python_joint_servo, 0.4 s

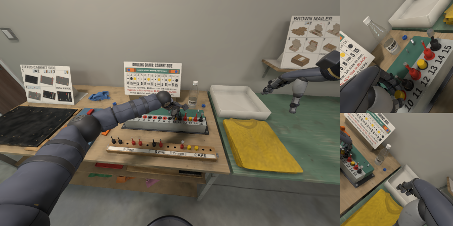R joints 1 113 13 108 108 -59 13, 480 -399 337, 0 0 -100, 98 17 0, 96, tips 15 -12 123, 21 106 124, 4 106 125, -13 107 122, -28 104 102. L joints 76 13 -82 74 54 -60 37, 649 -34 93, 0 0 -100, -89 46 0, 12, tips 15 -33 124, 22 -61 126, 4 -59 125, -13 -55 122, -28 -56 109. Torso joints 661. Base. Camera 134 0 580, 75 0 -66, -1 -100 0
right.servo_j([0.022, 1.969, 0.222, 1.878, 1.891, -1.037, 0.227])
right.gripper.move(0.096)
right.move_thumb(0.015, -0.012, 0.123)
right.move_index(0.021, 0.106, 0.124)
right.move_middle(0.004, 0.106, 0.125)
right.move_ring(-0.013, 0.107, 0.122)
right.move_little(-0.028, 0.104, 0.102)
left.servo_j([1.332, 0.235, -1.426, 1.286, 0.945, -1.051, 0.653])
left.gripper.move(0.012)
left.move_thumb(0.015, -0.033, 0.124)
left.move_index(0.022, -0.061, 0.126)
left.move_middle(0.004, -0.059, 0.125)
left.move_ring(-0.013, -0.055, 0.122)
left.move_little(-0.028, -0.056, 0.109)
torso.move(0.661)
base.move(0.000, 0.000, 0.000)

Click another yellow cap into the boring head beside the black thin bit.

right.servo_j([0.023, 1.968, 0.221, 1.879, 1.890, -1.037, 0.227])
left.servo_j([1.333, 0.231, -1.425, 1.284, 0.947, -1.050, 0.651])
left.gripper.move(0.018)
left.move_thumb(0.015, -0.029, 0.125)
left.move_index(0.022, -0.064, 0.126)
left.move_middle(0.004, -0.063, 0.125)
left.move_ring(-0.013, -0.059, 0.122)
left.move_little(-0.028, -0.060, 0.109)
